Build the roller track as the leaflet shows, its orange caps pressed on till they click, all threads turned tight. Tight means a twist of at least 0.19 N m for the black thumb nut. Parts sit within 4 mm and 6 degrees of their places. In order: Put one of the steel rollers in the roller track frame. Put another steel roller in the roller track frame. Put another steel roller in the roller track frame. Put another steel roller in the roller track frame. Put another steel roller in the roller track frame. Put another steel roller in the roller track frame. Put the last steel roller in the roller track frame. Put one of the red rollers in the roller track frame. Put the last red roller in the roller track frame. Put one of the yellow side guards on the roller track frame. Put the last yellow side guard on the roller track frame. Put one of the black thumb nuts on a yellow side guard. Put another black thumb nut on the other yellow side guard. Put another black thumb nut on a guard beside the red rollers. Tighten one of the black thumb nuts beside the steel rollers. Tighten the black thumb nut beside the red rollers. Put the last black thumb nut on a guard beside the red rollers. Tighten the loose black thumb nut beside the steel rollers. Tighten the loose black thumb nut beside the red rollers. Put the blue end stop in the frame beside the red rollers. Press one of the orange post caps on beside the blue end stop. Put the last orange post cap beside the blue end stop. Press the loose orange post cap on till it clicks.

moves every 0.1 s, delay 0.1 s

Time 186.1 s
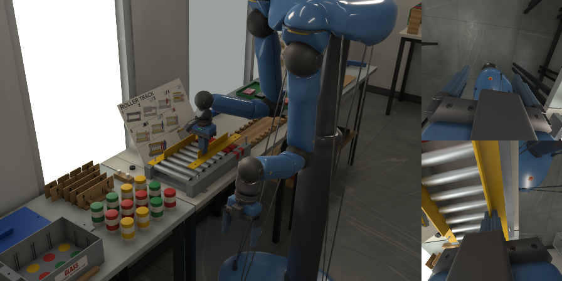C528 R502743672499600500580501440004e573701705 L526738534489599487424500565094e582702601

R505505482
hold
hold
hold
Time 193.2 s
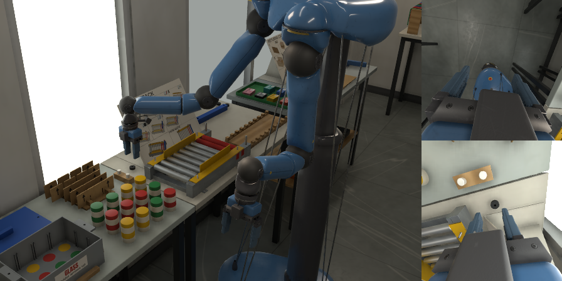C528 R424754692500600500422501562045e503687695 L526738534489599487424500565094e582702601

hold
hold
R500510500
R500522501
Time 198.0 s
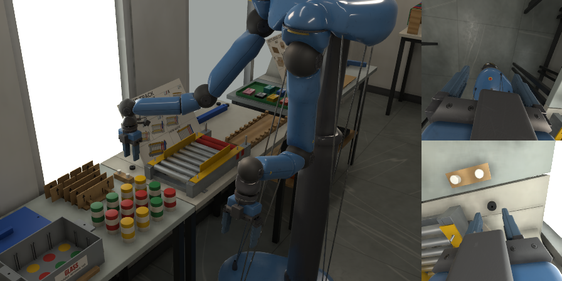C528 R424761692500600500422500562045e502686695 L526738534489599487424500565094e582702601

R500525500
R500519501
R500509500
R500502500
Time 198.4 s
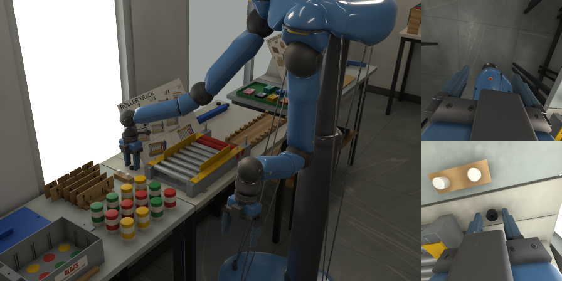C528 R424771693500600500422500562045e499683695 L526738534489599487424500565094e582702601

hold
hold
R500491500
R500481500
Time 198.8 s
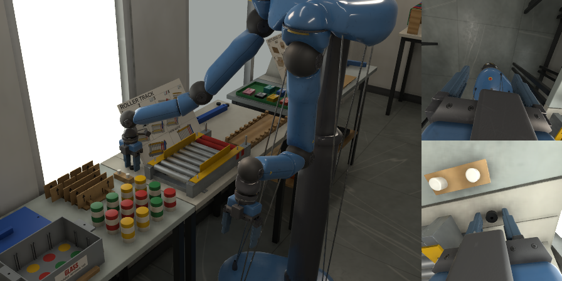C528 R424769693500600500422500562045e499684695 L526738534489599487424500565094e582702601

R501472500
R501468500
R501473500
R500480500
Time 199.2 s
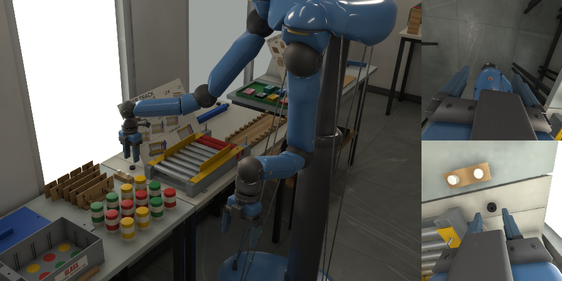C528 R424757693499600500422500562045e503687695 L526738534489599487424500565094e582702601

R500490500
R500497500
hold
hold
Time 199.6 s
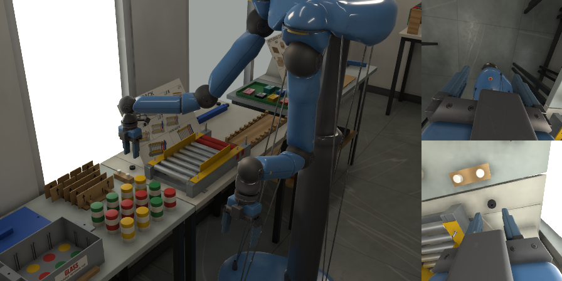C528 R424755693500600500422500562045e504687695 L526738534489599487424500565094e582702601

R500510500501500500500
R500521500
R500528500
R499529500
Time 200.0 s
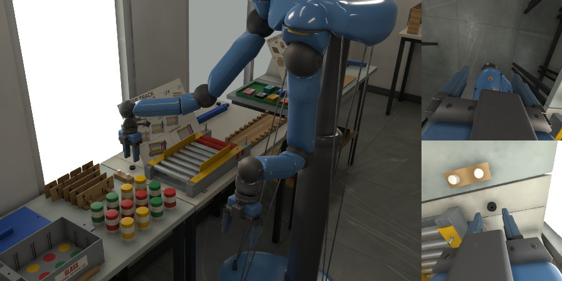C528 R424763693500600501422500562045e502686695 L526738534489599487424500565094e582702601

R500525500
R500518500
R500509500
hold
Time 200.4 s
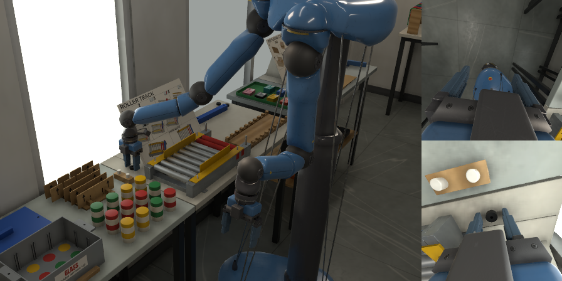C528 R424771693500600501422500562045e498683695 L526738534489599487424500565094e582702601

hold
hold
R500490500
R500480500
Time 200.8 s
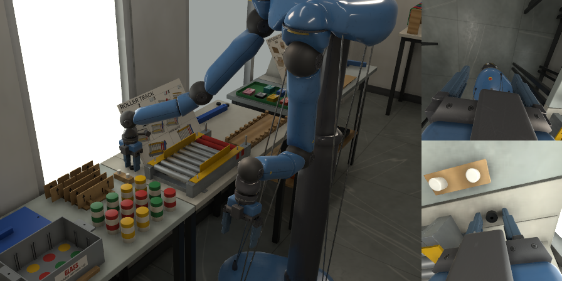C528 R424769693500600501422500562045e499684695 L526738534489599487424500565094e582702601

R500473500
R500469500
R501472500
R500480500
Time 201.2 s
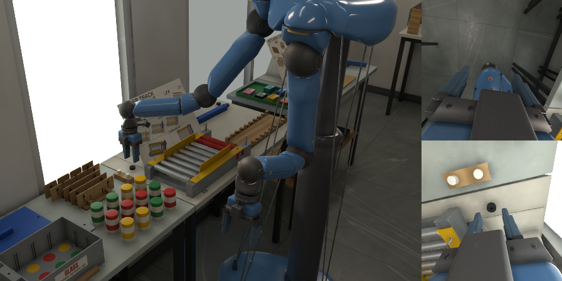C528 R424757693500600501422499562045e503687695 L526738534489599487424500565094e582702601

R500490500
hold
hold
R500511500
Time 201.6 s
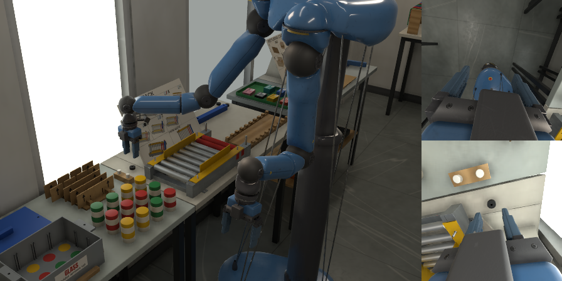C528 R424754693500600501422500562045e503687695 L526738534489599487424500565094e582702601

R501521500
R501528500
R500529500
R500525500
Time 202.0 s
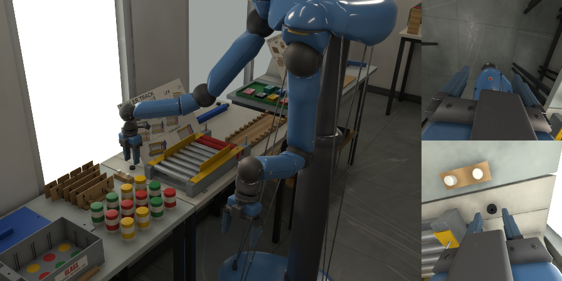C528 R424766693500600501422500562045e501685695 L526738534489599487424500565094e582702601

R500519500
R500509500
R500502500
hold
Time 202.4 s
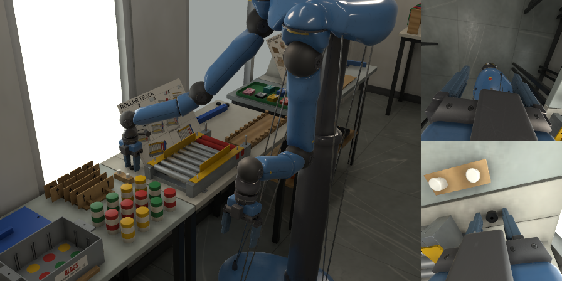C528 R424771693500600501422500562045e499683695 L526738534489599487424500565094e582702601

hold
R500491500
R500481500
R501472500
R501468500
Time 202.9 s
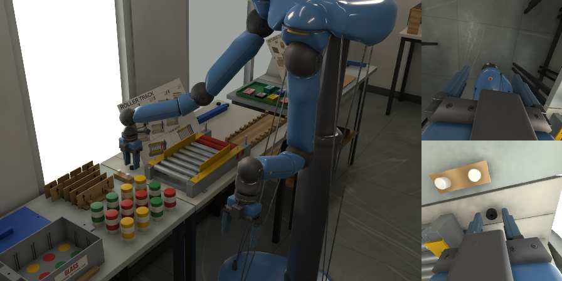C528 R424765693500600501422500562045e502686695 L526738534489599487424500565094e582702601

R501473500
R500480500
R500490500
hold
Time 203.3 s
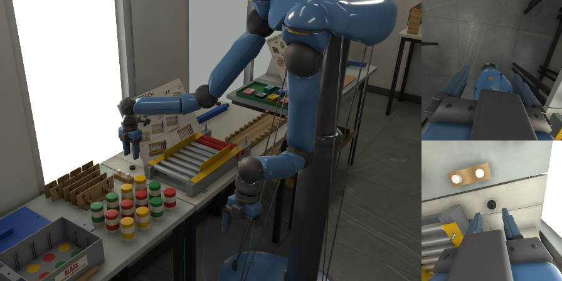C528 R424755692500600501422499562045e504687695 L526738534489599487424500565094e582702601

hold
hold
R500499500
hold
R499499501
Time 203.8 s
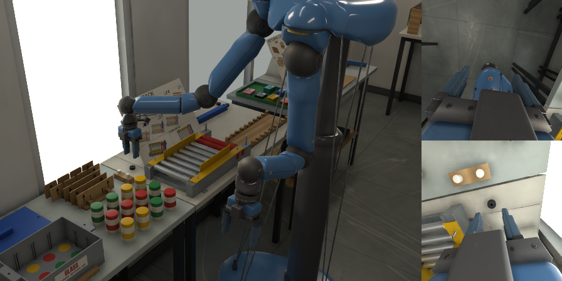C528 R424754693500600501422500562045e503687695 L526738534489599487424500565094e582702601

hold
hold
hold
hold
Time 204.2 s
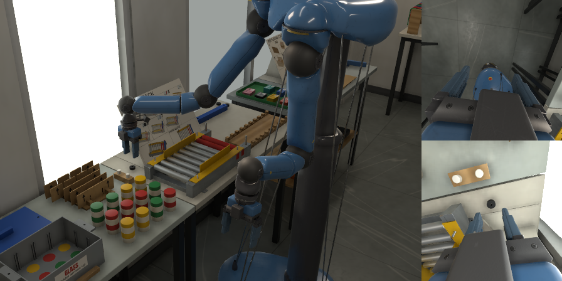C528 R424754693500600501422500562045e503687695 L526738534489599487424500565094e582702601

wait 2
R501510499499499500500
R501521499
R501528500
R500529500
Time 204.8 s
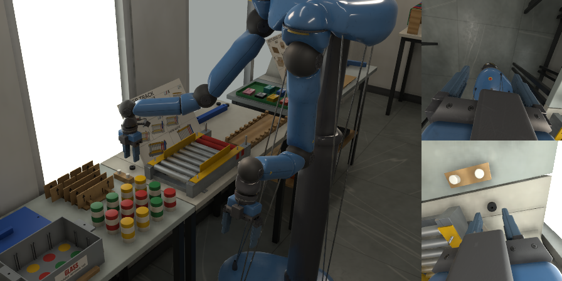C528 R424762692500600500421500561045e502686695 L526738534489599487424500565094e582702601

R500525500
R501518500
R501509500
hold
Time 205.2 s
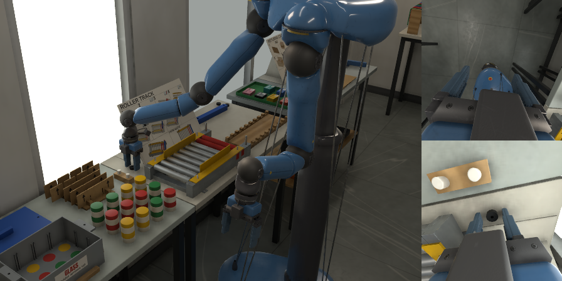C528 R424771692500600500421500561045e499683695 L526738534489599487424500565094e582702601

R500500500
hold
hold
R500499500500500500460
R500499500500500500460
R500500500500500500460
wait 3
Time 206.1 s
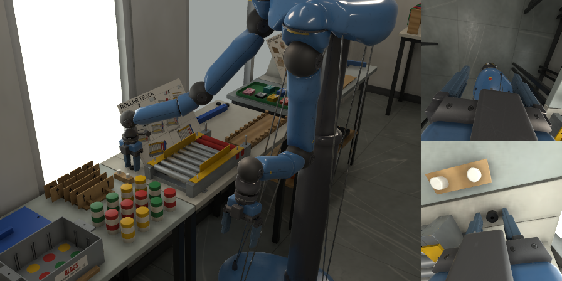C528 R424771692500600500421500561045e499683695 L526738534489599487424500565094e582702601

hold
R500500500500500500461
hold
hold
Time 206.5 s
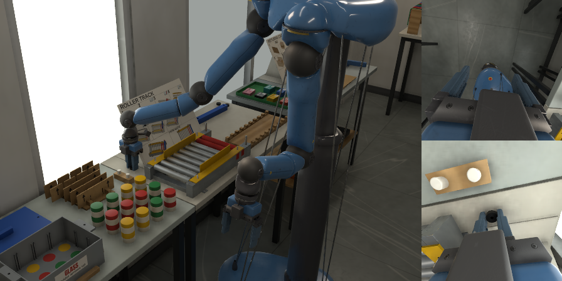C528 R424771692500600500421500561024e499683695 L526738534489599487424500565094e582702601

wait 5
R500501500
hold
hold
R501490497500501500500
R502478493500502500500
R507469483500505500500
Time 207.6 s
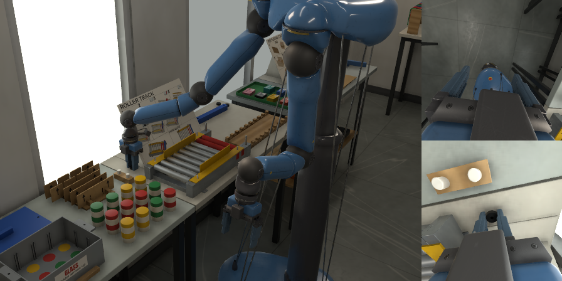C528 R424768692500600500422500562024e501685694 L526738534489599487424500565094e582702601

R515465475500509499500
R526468479500513499500
R536473487500517500500
R541477498500518500500
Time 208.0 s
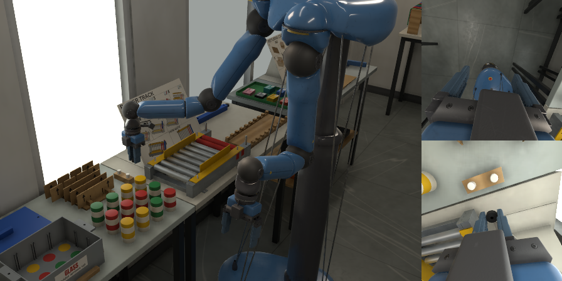C528 R432754683500600500433500574024e514693692 L526738534489599487424500565094e582702601

R542479506500517499500
R534483506500514499500
R524488502500510499500
R512494500500505499500
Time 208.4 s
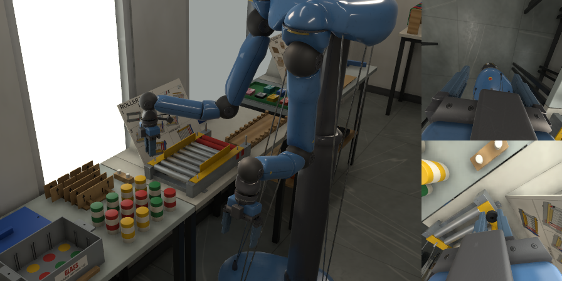C528 R448745684499600500451500587024e528699693 L526738534489599487424500565094e582702601

R504499499
hold
hold
R499506501
